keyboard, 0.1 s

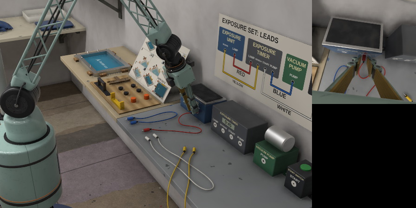R 170 816 1535, 34 92 19, 48 0 -88, 25. Base. Camera 886, 0 46 89, 100 0 0

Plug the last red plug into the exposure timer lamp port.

> a6 r11 s3 j1
